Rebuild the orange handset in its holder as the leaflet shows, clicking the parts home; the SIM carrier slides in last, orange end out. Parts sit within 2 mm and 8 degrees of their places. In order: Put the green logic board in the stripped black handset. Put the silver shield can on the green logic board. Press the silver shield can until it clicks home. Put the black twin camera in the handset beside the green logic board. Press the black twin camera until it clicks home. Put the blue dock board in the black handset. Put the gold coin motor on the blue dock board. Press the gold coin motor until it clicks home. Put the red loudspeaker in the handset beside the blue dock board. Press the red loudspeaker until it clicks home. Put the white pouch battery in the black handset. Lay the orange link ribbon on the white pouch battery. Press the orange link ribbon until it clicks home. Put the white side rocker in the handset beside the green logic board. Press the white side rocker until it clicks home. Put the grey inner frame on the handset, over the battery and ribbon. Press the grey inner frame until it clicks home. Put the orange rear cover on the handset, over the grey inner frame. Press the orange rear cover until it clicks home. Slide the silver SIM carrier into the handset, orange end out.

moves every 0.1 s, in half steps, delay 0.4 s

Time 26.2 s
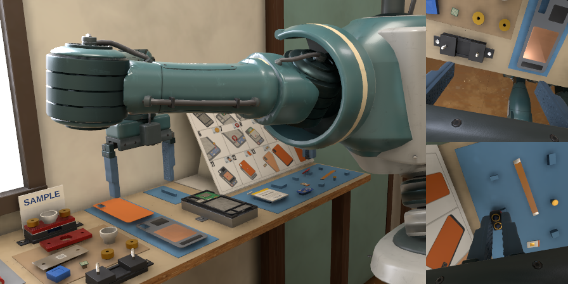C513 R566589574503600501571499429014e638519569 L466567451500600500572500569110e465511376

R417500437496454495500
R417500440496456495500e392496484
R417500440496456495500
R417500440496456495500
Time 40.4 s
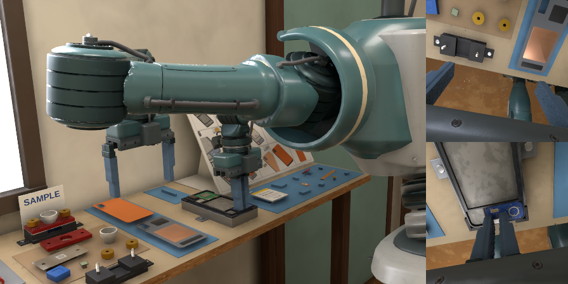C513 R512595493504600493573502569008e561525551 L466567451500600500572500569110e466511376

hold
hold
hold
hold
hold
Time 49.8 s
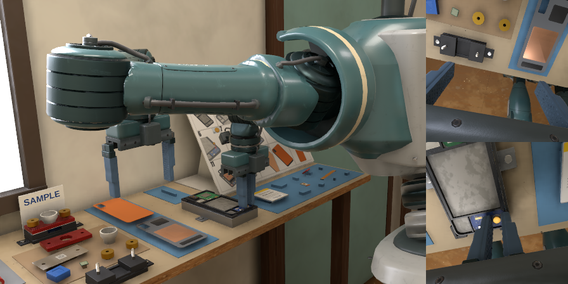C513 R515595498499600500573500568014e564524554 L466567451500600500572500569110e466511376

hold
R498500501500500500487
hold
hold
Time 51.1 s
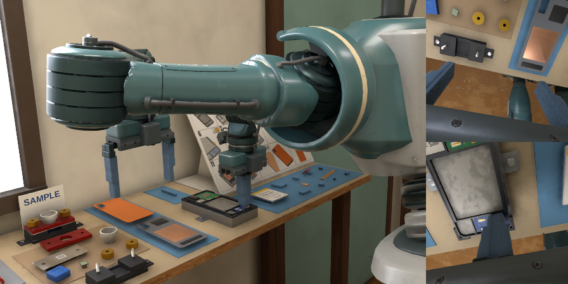C513 R514595499499600500573500568000e563524553 L466567451500600500572500569110e466511376

R502536499
hold
hold
R506514505499502498500
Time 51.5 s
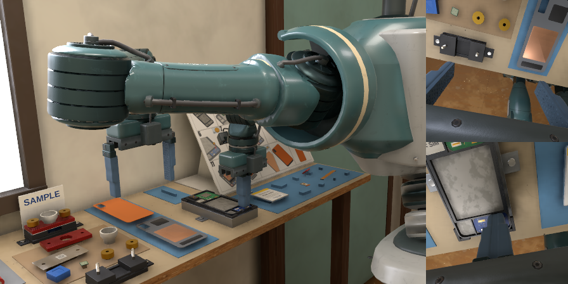C513 R514595498499600501573501568000e563524553 L466567451500600500572500569110e465511376

R512494516499510498500
R529480541499542498500
R542470561500574500527
R552478576500592500500
R554492582500596500500
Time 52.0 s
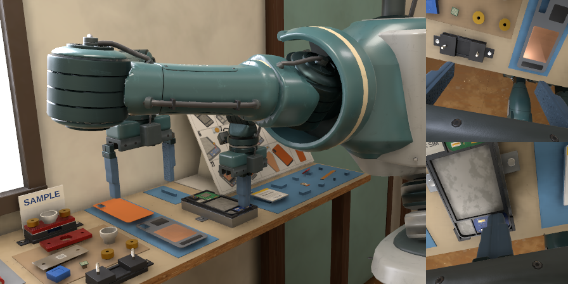C513 R514595499499600501574500567000e563524553 L466567451500600500572500569110e466511376

R557498585500596500500
R557500585500596500500e593490537
R557500585500596500500
R554500582500594500500
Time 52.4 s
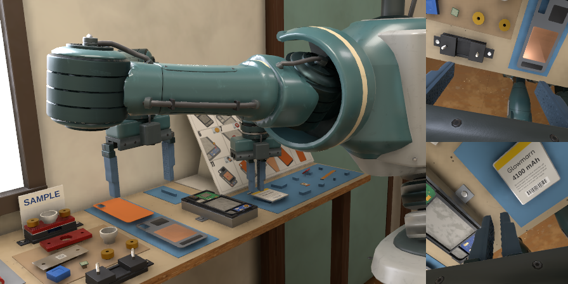C513 R524591513499600501598501518016e576522562 L466567451500600500572500569110e466511376

R556502583499596498500
R557502585499596498500
R557500585500596500500
R555500586502596499500
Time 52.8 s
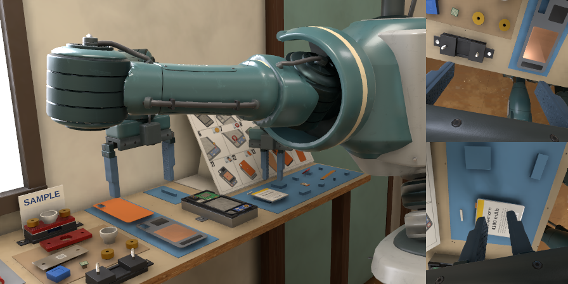C513 R536590531499600501586501448027e596521571 L466567451500600500572500569110e466511376

R554500584502594499500e575494493
R554504582500592500500e570492490
R552512578500590500500
R546520571500584500500
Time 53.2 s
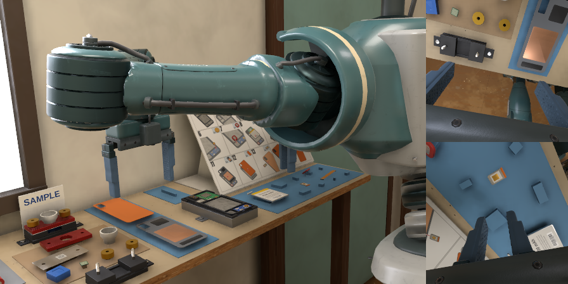C513 R549590550499600500528501404027e618522573 L466567451500600500572500569110e466511376

R533522550500560500500 L500500500
R521522531502536499500
R508514514502516499500
hold
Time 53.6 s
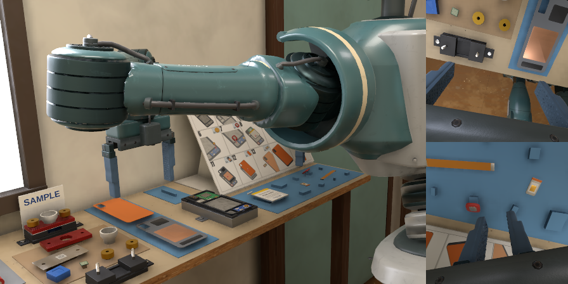C513 R561592568499600500461500408027e633521570 L466567451500600500572500569110e466511376

R500500500
hold
hold
hold
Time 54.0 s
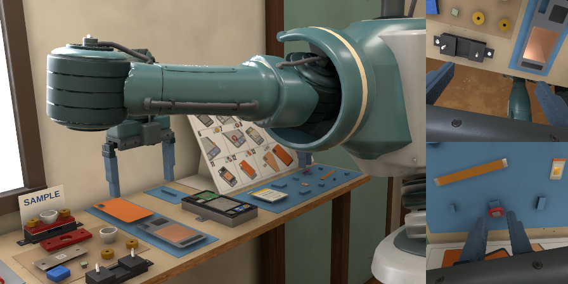C513 R565596574500600501439500421027e638523569 L466567451500600500572500569110e466511376

hold
R498508501499500498500
R498514501498498497500
R500516500
R500514500
R500512500
R500508500
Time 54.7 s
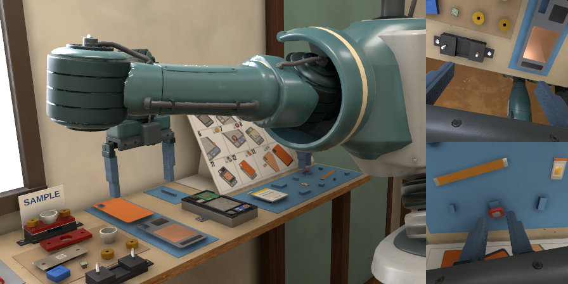C513 R564597574500600500440500420027e637523569 L466567451500600500572500569110e466511376

hold
hold
R500500500500500500497
R500500500500500500496
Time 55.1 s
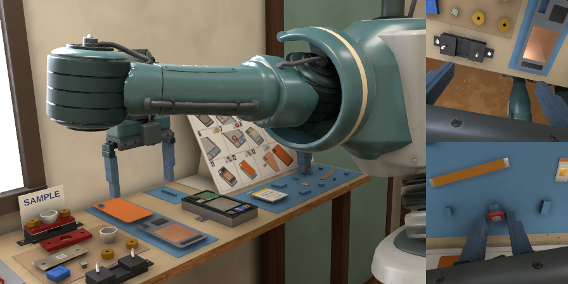C513 R564600574501600500440500420027e636524570 L466567451500600500572500569110e466511376

hold
R500500500500500500497
hold
R500500500500500500497
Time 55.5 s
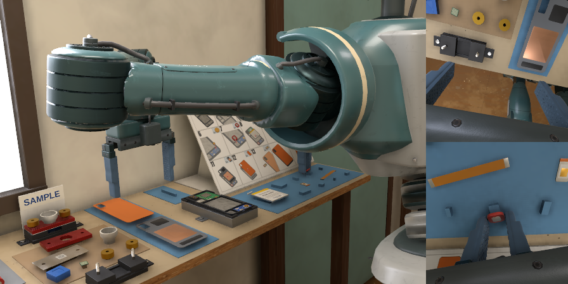C513 R564600574501600500440500420023e636524570 L466567451500600500572500569110e466511376

hold
hold
R500500500500500500496
R500500500500500500508
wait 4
R499482498
R498466494500494503500
R500468487495470514500
R500480480491444524500
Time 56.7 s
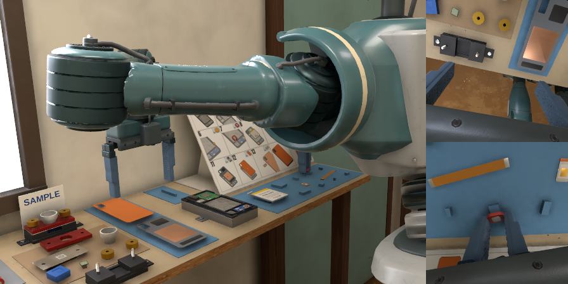C513 R564600574501600500440501420021e636524570 L466567451500600500572500569110e466511376

R499490473490432533500
R499496468495428536500
R496504468499426541500
R497510472503430543500
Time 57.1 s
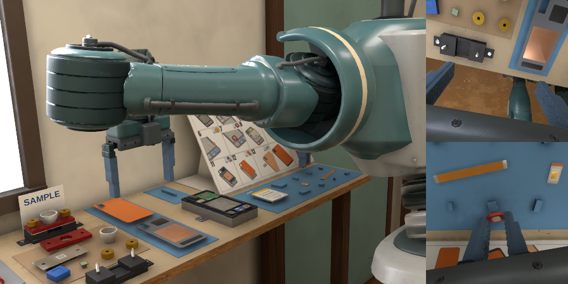C513 R564595573497600499449497414021e639523569 L466567451500600500572500569110e466511376

R499516478506436541500
R498520481509444538500
R498520487509460528500
R500518493506476515500
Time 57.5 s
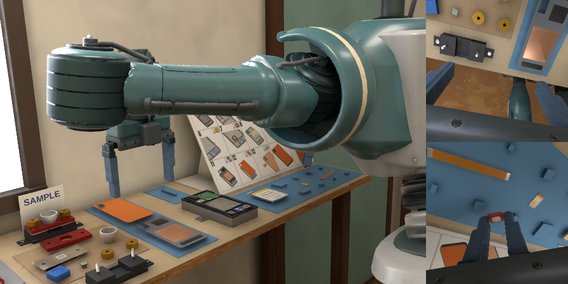C513 R564594566474596487502487401021e651524564 L466567451500600500572500569110e466511376

R500512497502490506500
hold
hold
hold
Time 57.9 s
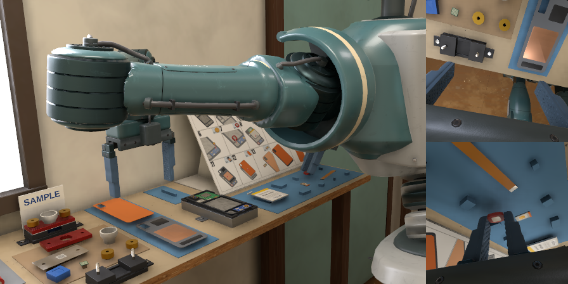C513 R563598562457587478543498410021e657525560 L466567451500600500572500569110e466511376

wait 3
R500504500
R501508502
R501510502
R500508500
hold
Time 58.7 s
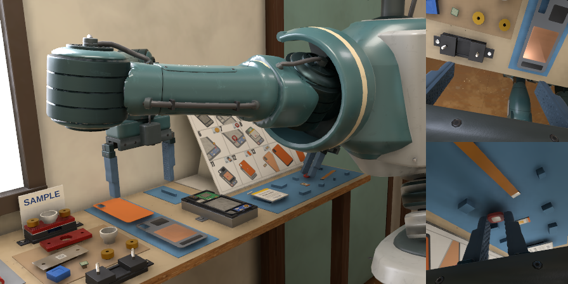C513 R563599562455586477547500412021e657526560 L466567451500600500572500569110e466511376

hold
R500504500502500499510
R500504500502500499506
R500504497
